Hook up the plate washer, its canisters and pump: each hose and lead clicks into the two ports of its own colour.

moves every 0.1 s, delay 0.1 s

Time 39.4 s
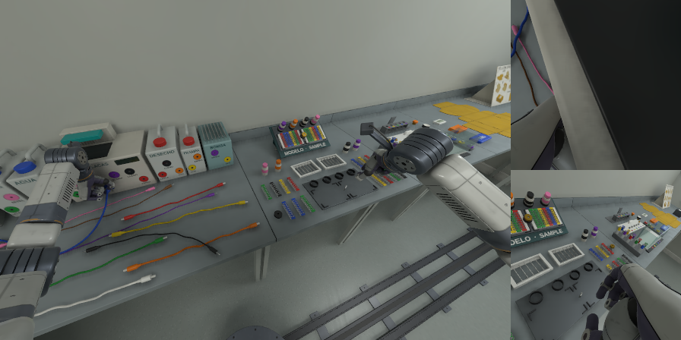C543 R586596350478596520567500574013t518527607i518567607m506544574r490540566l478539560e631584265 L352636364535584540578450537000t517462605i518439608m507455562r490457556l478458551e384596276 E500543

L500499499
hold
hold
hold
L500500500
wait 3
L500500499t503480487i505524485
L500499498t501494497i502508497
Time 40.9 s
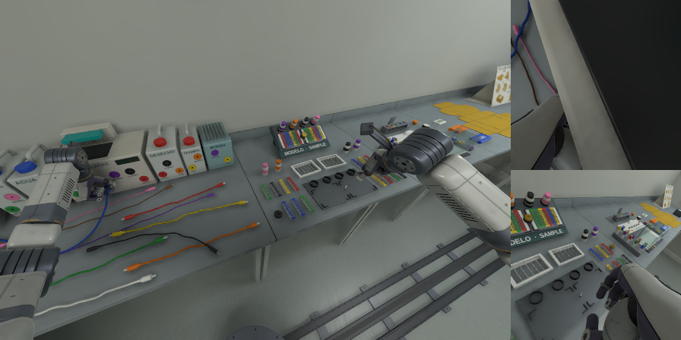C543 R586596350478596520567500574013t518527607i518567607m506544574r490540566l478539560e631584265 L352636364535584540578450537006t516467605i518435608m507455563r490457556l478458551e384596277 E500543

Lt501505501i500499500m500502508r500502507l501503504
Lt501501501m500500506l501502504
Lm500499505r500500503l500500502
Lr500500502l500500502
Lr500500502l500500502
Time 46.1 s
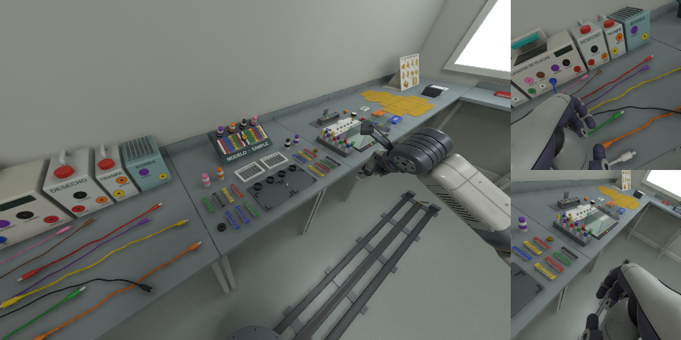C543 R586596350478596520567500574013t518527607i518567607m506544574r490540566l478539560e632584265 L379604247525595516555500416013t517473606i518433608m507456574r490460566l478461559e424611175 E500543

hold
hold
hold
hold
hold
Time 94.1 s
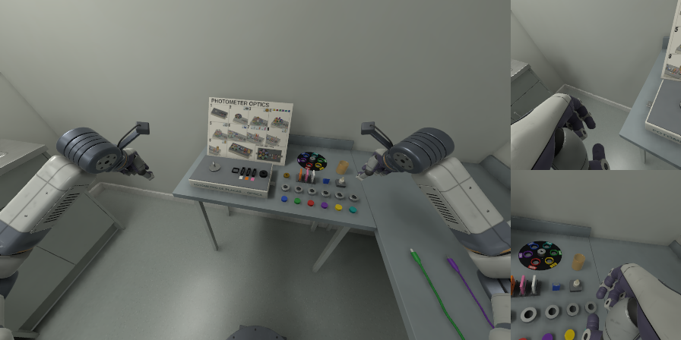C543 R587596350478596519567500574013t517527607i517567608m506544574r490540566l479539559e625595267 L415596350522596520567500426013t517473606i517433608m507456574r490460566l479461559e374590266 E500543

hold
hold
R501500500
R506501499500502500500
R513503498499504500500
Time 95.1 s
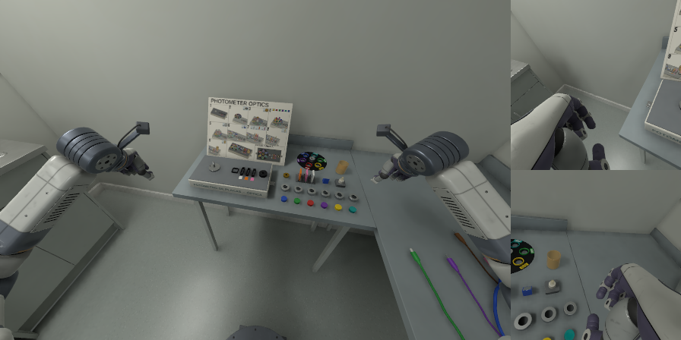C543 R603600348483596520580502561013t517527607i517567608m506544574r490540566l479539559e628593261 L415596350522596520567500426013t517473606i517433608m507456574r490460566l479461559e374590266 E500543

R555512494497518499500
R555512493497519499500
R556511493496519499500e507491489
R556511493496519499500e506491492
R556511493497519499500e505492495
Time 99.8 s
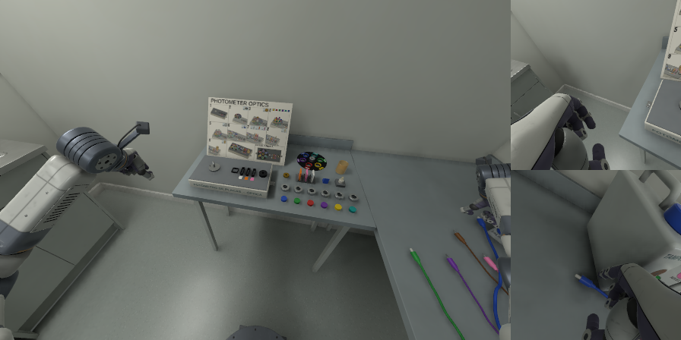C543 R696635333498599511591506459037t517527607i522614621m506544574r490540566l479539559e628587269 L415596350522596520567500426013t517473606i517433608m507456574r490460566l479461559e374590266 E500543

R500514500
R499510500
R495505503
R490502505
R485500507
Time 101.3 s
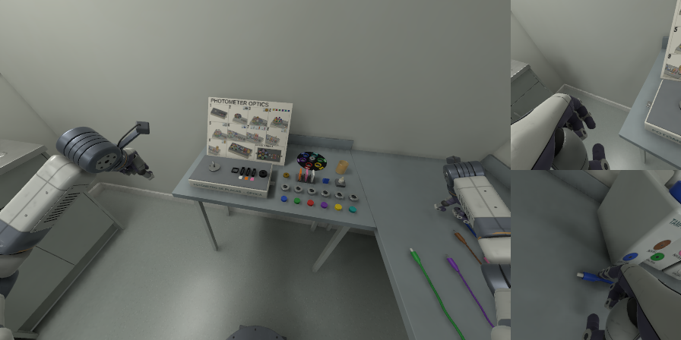C543 R681638340498599511591507459037t517527607i522614621m506544574r490540566l479539559e626592268 L415596350522596520567500426013t517473606i517433608m507456574r490460566l479461559e374590266 E500543

R500494500
hold
hold
hold
hold
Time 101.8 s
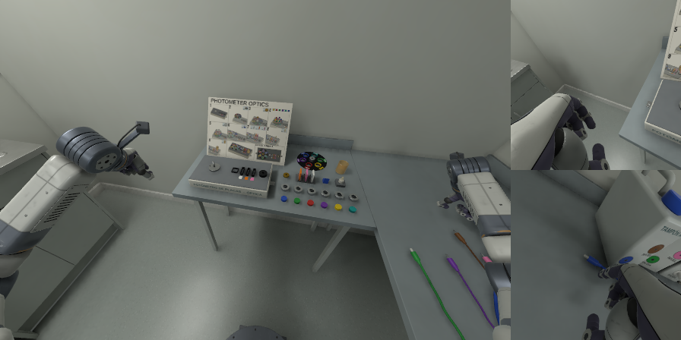C543 R681635340497599511591507459037t517527607i522614621m506544574r490540566l479539559e626591268 L415596350522596520567500426013t517473606i517433608m507456574r490460566l479461559e374590266 E500543

hold
R503500499501501499500t500497505i495486504
R507501499502501498500t499483515i493481504
R512501497503501497500t496473517
R516502496503502497500t497478511
R520502496504503496500t500487504
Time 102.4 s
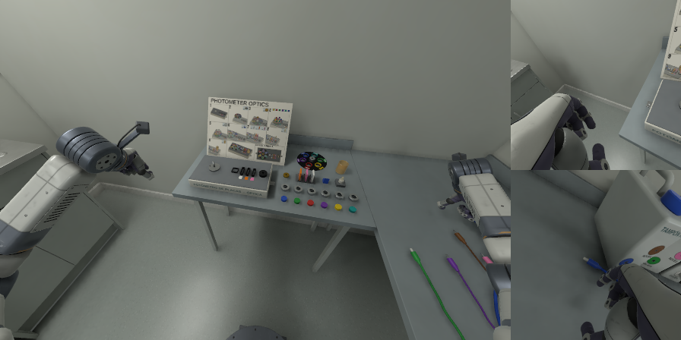C543 R683635340500599513591506458043t516513621i515596625m506544574r490540566l479539559e627591268 L415596350522596520567500426013t517473606i517433608m507456574r490460566l479461559e374590266 E500543

R521502497505503495500
R522503496506503494500t501498500
R522503495505503494500
R521503495505504495500
R519502496505503496500
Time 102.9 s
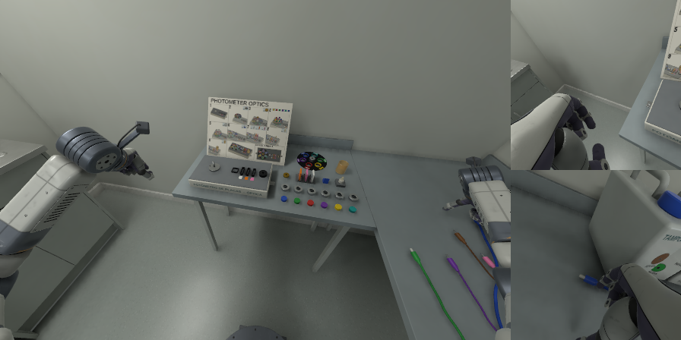C543 R694636338509597521589502454055t516500624i515595625m506544574r490540566l479539559e627591266 L415596350522596520567500426013t517473606i517433608m507456574r490460566l479461559e374590266 E500543

R514501498504502496500
R510501498502501497500
hold
hold
hold
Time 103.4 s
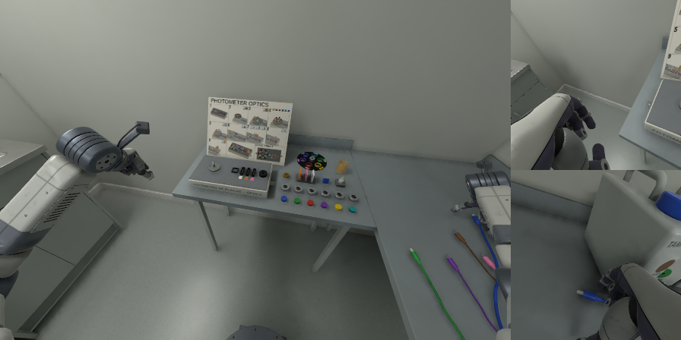C543 R701637337515596526587500451055t515499624i515595625m506544574r490540566l479539559e628591266 L415596350522596520567500426013t517473606i517433608m507456574r490460566l479461559e374590266 E500543

R500502500
R500504500
R500508500
R500510500
R500509500
R500507500
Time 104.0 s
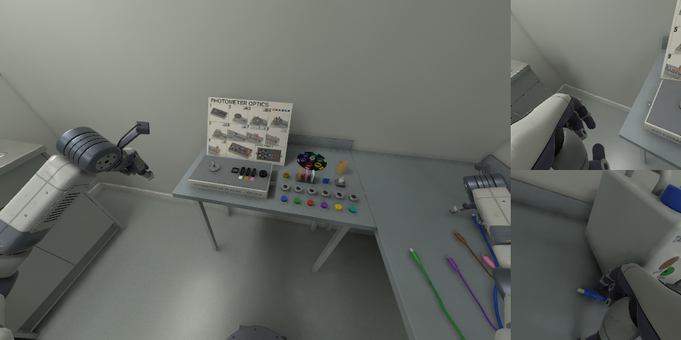C543 R701639337515596526587500451055t515499624i515595625m506544574r490540566l479539559e627592266 L415596350522596520567500426013t517473606i517433608m507456574r490460566l479461559e374590266 E500543

hold
hold
hold
R499500501500499500500t500505499i500493497
R499501501500497500500t499506497
R498501500500495500500t499506495i500492493
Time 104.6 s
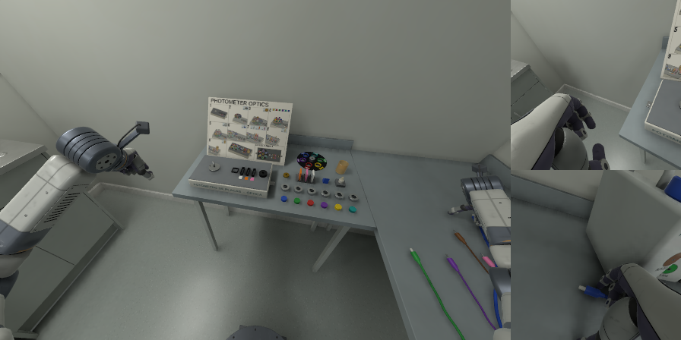C543 R701641337515596526587500451053t515500624i515593625m506544574r490540566l479539559e627592266 L415596350522596520567500426013t517473606i517433608m507456574r490460566l479461559e374590266 E500543

R499502500500495500500t500509497i500495500
R498502500500495500500t502520500i502481498m500500498r500500498l500500498
R498502500500496500500t503534493i504469491m500500497r500500497l501500497
R499501500500497500500i504472489m500500497r500500497
Rt501515494i501489494m500500497r500500497l501501497
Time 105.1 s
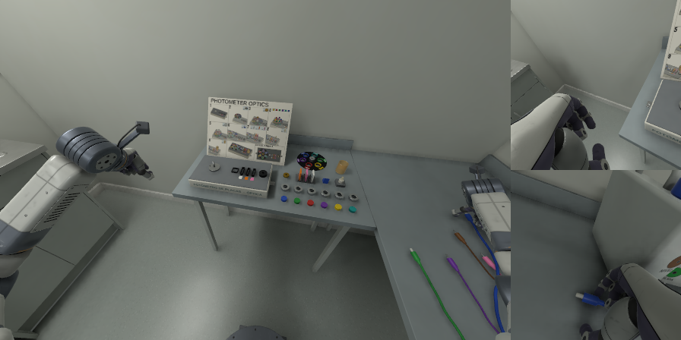C543 R700642337513596527591500458019t516523620i517569619m506544572r490540565l479539558e628593263 L415596350522596520567500426013t517473606i517433608m507456574r490460566l479461559e374590266 E500543

Rt498478498i497519499m500500503r500500502l500500502
Rt496471495i496531502r500500502
R500501500t496470500i497528504m500500502l500500504
Rt498488502i499512504m500500501r500500502
Rt501498503i501500502r500500501l500500501
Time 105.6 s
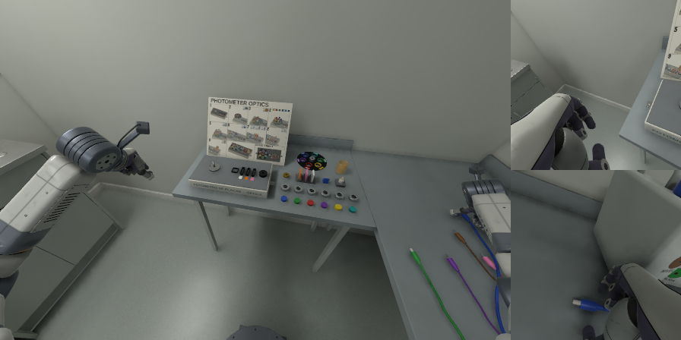C543 R700642337512596527591500460040t514510613i514585616m507544573r490540565l479539559e628593262 L415596350522596520567500426013t517473606i517433608m507456574r490460566l479461559e374590266 E500543

Rt500502502
Rt501502500
hold
Rt501500500
hold
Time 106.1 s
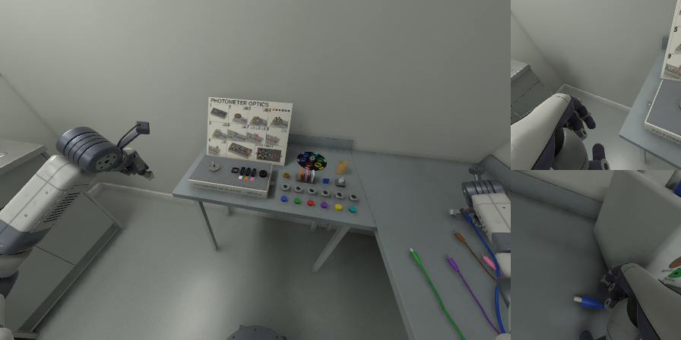C543 R700642337512596527591500460041t515509617i515585618m507544574r490540566l479539560e628593262 L415596350522596520567500426013t517473606i517433608m507456574r490460566l479461559e374590266 E500543

R500501500500499500500t501506494i501490490
R500503500500496500500t501512490i501488490
R500504500500494500500i501489492
R501505500500492500500t501509495i501492498
R500505500500491500500t501507498i501489500
R500505500500491500500t502509499i501495500e504497490
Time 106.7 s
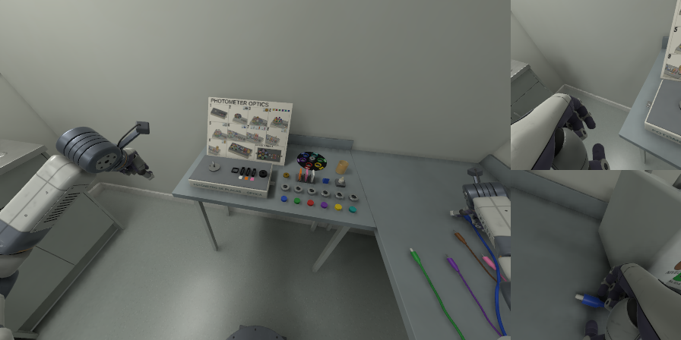C543 R700644337510596528594500466023t516520607i517572608m507544574r490540566l479539560e628593260 L415596350522596520567500426013t517473606i517433608m507456574r490460566l479461559e374590266 E500543

R500503501500491500500i501495500
R500501501500492500500t501506500
R500501500500493500500t499500498i501493497r500500499l500500499
R500501500500495500500t499496500i500499500r499500500l501500500
R500501500500496501500t500500499i500497499
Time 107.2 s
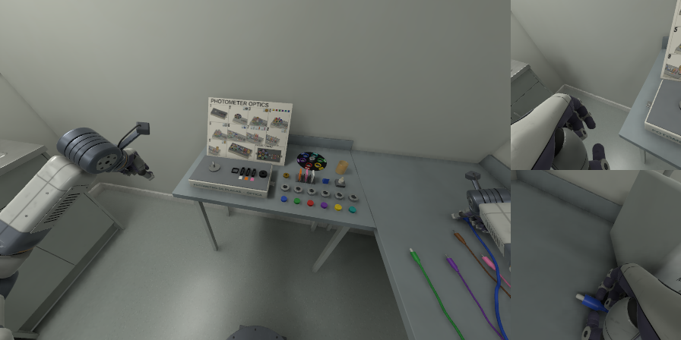C543 R699645338506596529598500480008t518530606i518563608m507544574r490540566l479539560e630593256 L415596350522596520567500426013t517473606i517433608m507456574r490460566l479461559e374590265 E500543

R500500500t501512496i502489495m500500498r500500498l500500498
Rt500502500i500499500m500500501r501500500l499500500
Rt500499502i499504502r500500501l500500501
Ri499506502l500500501
Rt500499501i499504501
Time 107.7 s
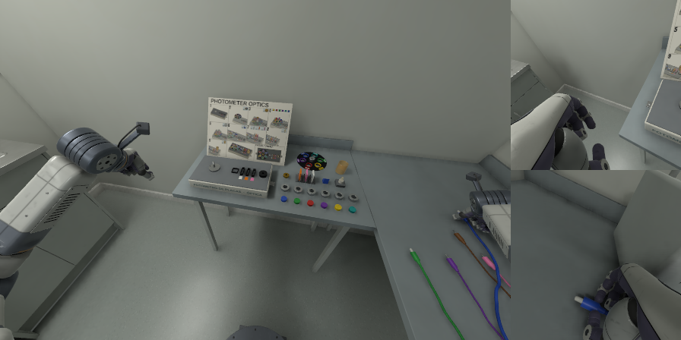C543 R699645338504596529599500484006t517531606i518560607m507544574r490540565l478539559e630592256 L415596350522596520567500426013t517473606i517433608m507456574r490460566l479461559e374590265 E500543

Ri500501500
hold
Rt500504500i500496500
Rt500505500i500495500
hold
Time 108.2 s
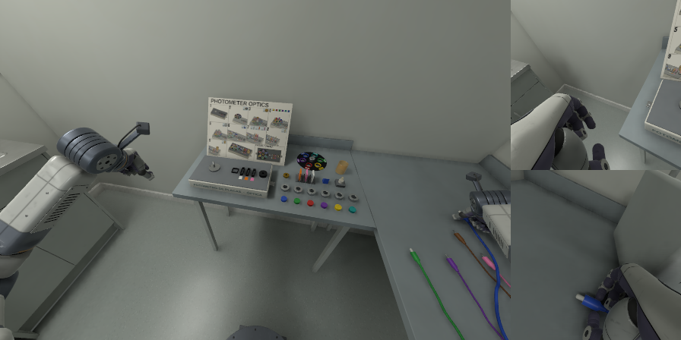C543 R699646338504596529599500484008t517531607i518563608m507544575r490540566l478539560e630592256 L415596350522596520567500426013t517473606i517433608m507456574r490460566l479461559e374590265 E500543

Rt500501500i500499500
Rt501507495i502491495m500500498r500500499l501500499
Rt503519487i505480486m500500497r500500497l501500497
Rt505528478i507473477m500500497
Rt504528479m500500497r500500497
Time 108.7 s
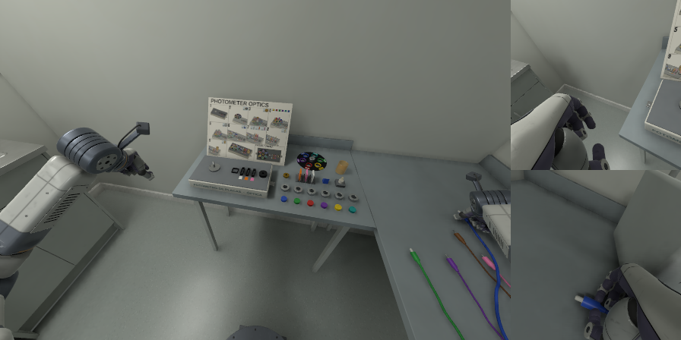C543 R699646338504596529599500484002t518535606i518559607m507544573r490540565l479539559e630592256 L415596350522596520567500426013t517473606i517433608m507456574r490460566l479461559e374590265 E500543

R500501500t504529478i507472477m500500497r500500497l501501497
Rt504528480i507472478m500500497
R500502500m500500497r500500497
Rt504527479i507471477m500500497r500501497l500500498
hold
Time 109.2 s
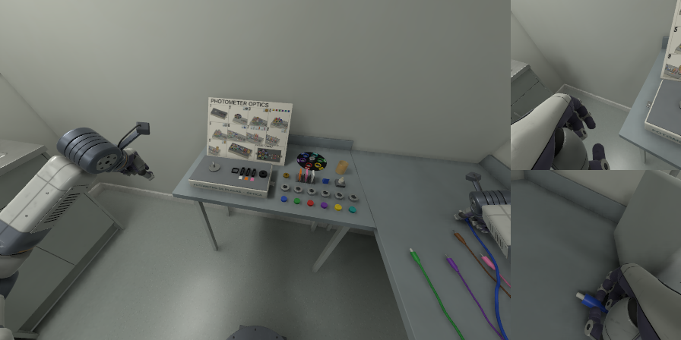C543 R699646338504596529599500484000t518537605i518559607m507544568r490540561l479540555e630593256 L415596350522596520567500426013t517473606i517433608m507456574r490460566l479461559e374590265 E500543

R500496500500501500500m500500497r500501497l500500498
R499491500500502501500
R500484500501505503500
R499480499501508505500i507471476m500501498r500501499l500501499
R499476498502512507500
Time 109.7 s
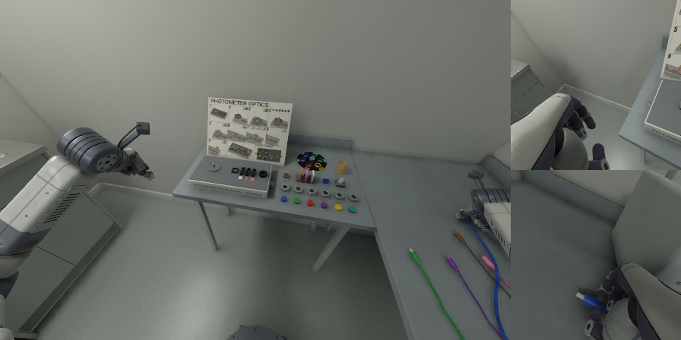C543 R699643338504596529598502481000t518537605i518560607m507544565r490541557l479540552e631592256 L415596350522596520567500426013t517473606i517433608m507456574r490460566l479461559e374590265 E500543

R497476497502514509500
R496477495503516510500r500501499l500501499
R494480493503516510500
R492483490504517510500
R489486488504516510500
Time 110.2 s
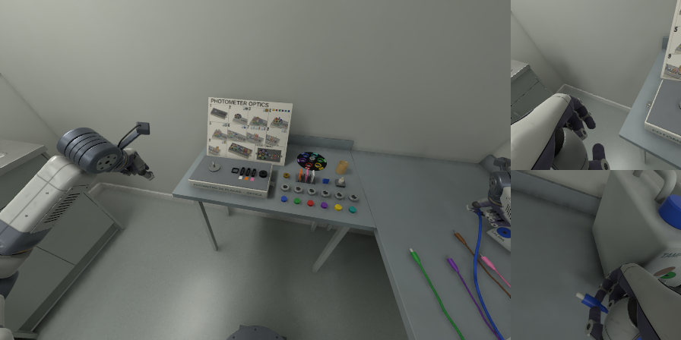C543 R697632336497594533589517458000t518537605i518560607m507545563r490542556l478542551e631588259 L415596350522596520567500426013t517473606i517433608m507456574r490460566l479461559e374590265 E500543

R487488486505516510500
R486491484505517509500
R484494484506517509500e503504482
R483496484507516509500
R483497483508516508500
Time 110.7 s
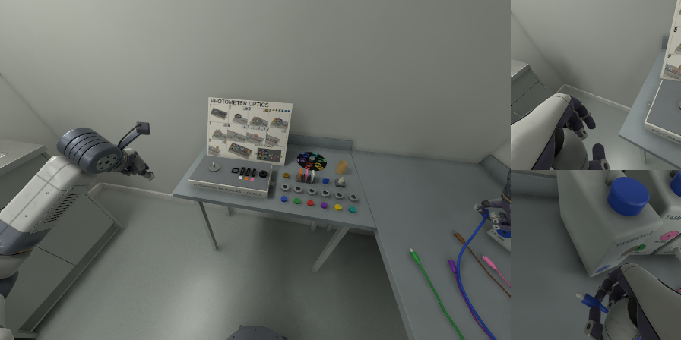C543 R691626329493590543569535437000t518537605i518560607m507545563r490542556l478542551e633588255 L415596350522596520567500426013t517473606i517433608m507456574r490460566l479461559e374590266 E500543

R483498483508516508500
R484501482508516507500
R485503483508516507500
R488506484508516506500
R491509486509516506500
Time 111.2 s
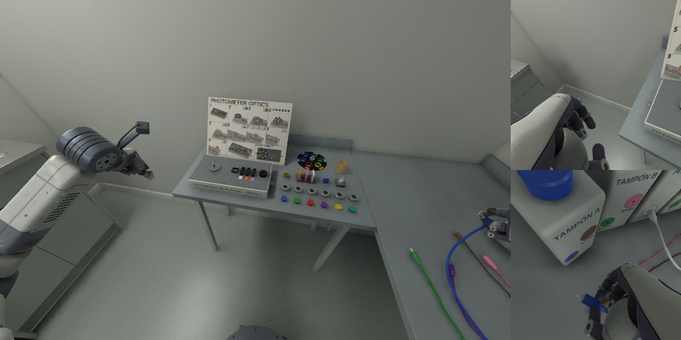C543 R682625321497582557544553427000t518537605i518560607m507545563r490542556l478542551e631596244 L415596350522596520567500426013t517473606i517433608m507456574r490460566l479461559e374590266 E500543

R496514488509517505500
R502518492509516505500
R506518496508514503500
R508518499507511502500
R508514500505508502500
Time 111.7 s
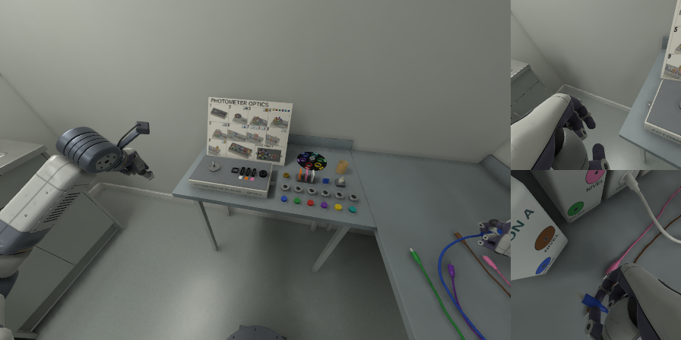C543 R682631316508572569519567428000t518537605i518560607m507545563r490542556l478542551e625606241 L415596350522596520567500426013t517473606i517433608m507456574r490460566l479461559e374590266 E500543

R507510501503505501500
Rt503526480r499501500
R501502501
hold
R500500500
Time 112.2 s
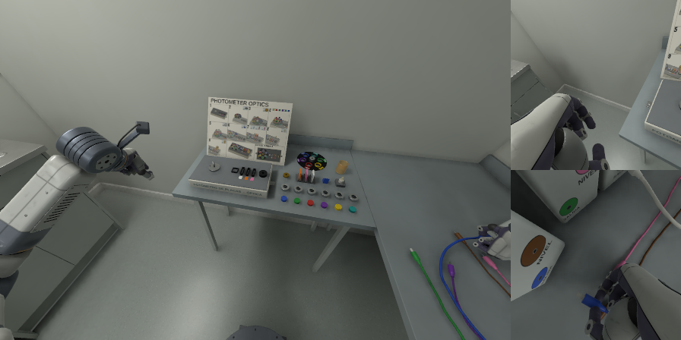C543 R685636317512569572512571430000t518537605i518560607m507545563r490543556l478542551e623608241 L415596350522596520567500426013t517473606i517433608m507456574r490460566l479461559e374590266 E500543

Re501498497
hold
hold
R505500501
R511499502
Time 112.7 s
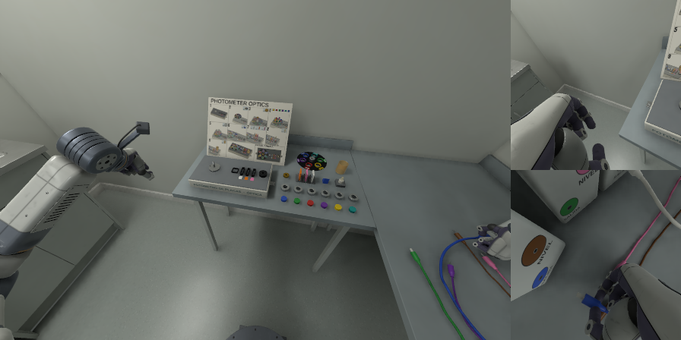C543 R685636317512569572512570430000t518537605i518560607m507545563r490543556l478542551e623608241 L415596350522596520567500426013t517473606i517433608m507456574r490460566l479461559e374590266 E500543

R519499503501498501500
R525499504
R526499505500498500500
R524498504
R519499503
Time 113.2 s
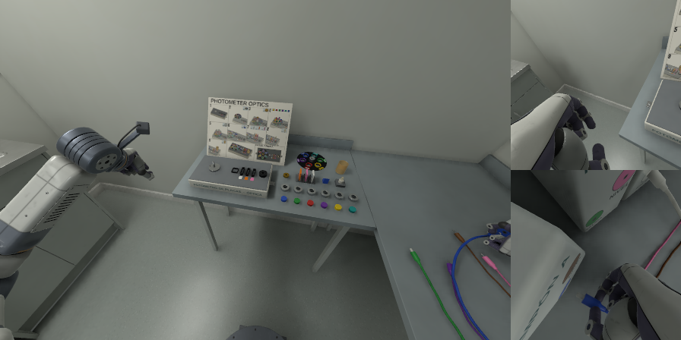C543 R695636319510569572514571431000t518537605i518560607m507545563r490543556l478542551e627602246 L415596350522596520567500426013t517473606i517433608m507456574r490460566l479461559e374590266 E500543

R514499502500501501500
R509499501
R505499501
Ri507471475
R503500501
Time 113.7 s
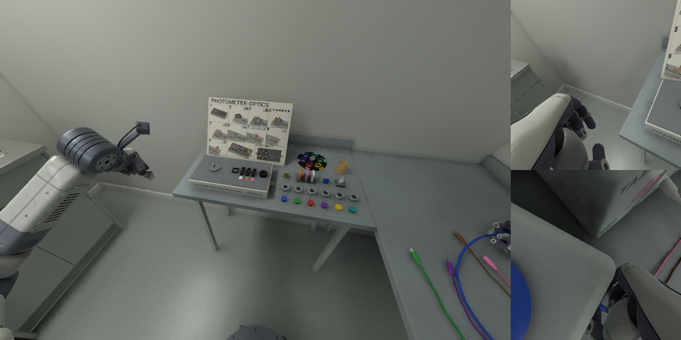C543 R700635320509569572512571431000t517537605i518560608m507545563r490543556l478542551e630597250 L415596350522596520567500426013t517473606i517433608m507456574r490460566l479461559e375590266 E500543

hold
hold
hold
R503500501496501500500
R505499502489501499500
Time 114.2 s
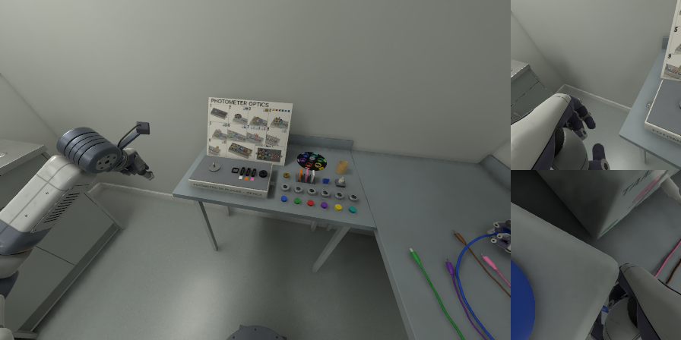C543 R701635320510569572512571430000t517537605i518560607m507545563r490543556l478542551e630597251 L415596350522596520567500426013t517473606i517433608m507456574r490460566l479461559e374590266 E500543

R507498503483502498500
R507498503480502498500
R507499503480503499500
R506499503480504499500
R505499502488503499500t506525482i508470474
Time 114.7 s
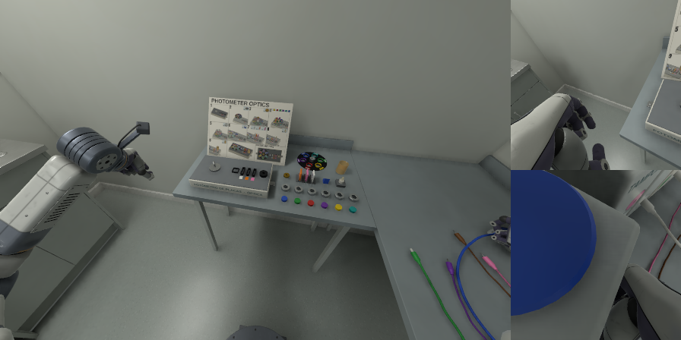C543 R702636320513587548510547413000t516538605i518560608m507545563r490543556l478542551e631588263 L415596350522596520567500426013t517473606i517433608m507456574r490460566l479461559e375590266 E500543

R505499501502502501500
R505500500514501502500
R506499499519500503500
R506499499520500503500
R506499499520500503500
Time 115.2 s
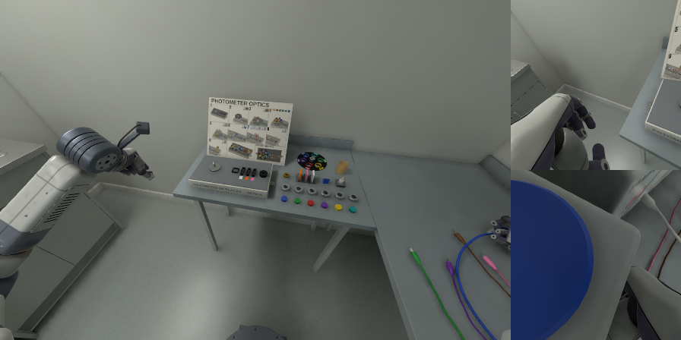C543 R702635320512581557506557418000t516538605i518561607m507545563r490543556l478542551e631587264 L415596350522596520567500426013t517473606i517433608m507456574r490460566l479461559e375590266 E500543

R506499500
R506499501498499499500
R505499502486499497500
R505499502481500497500
R506500502481500497500
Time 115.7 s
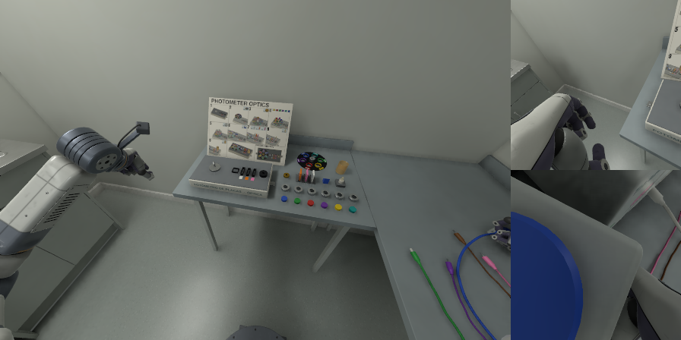C543 R703635320512580559506558419000t516538605i518561607m507545563r490543556l478542551e631589260 L415596350522596520567500426013t517473606i517433608m507456574r490460566l479461559e375590266 E500543

R506500502481500496500
R505499501
R505499500502500500500
R505499499514500502500
R505499497519500503500
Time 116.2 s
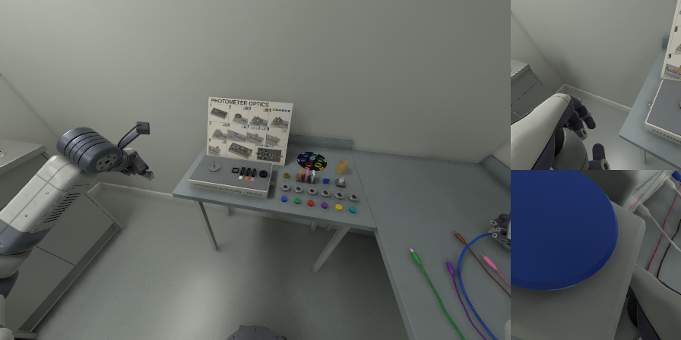C543 R704636320514588546507546411000t516538605i518561607m507545563r490543556l478542551e630581271 L415596350522596520567500426013t517473606i517433608m507456574r490460566l479461559e375590265 E500543

R505499497520500503500
R505499498519500503500
hold
R506499499498500500500
R506498499495500499500
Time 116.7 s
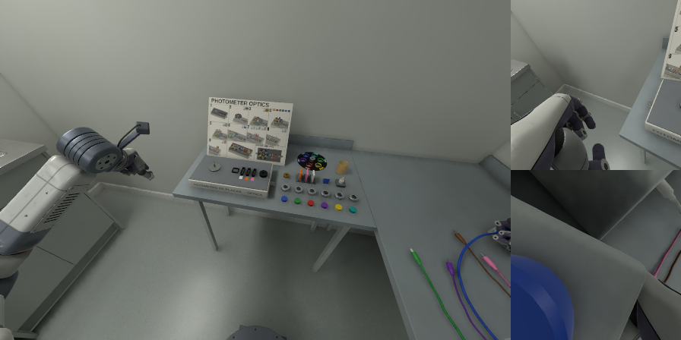C543 R704635321511573567504567426000t515538605i518560607m507545563r490543556l478542551e632590258 L415596350522596520567500426013t517473606i517433608m507456574r490460566l479461559e375590266 E500543

R507499499504500500500
R507499498510500501500
R506498498508499501500
R505498498
hold
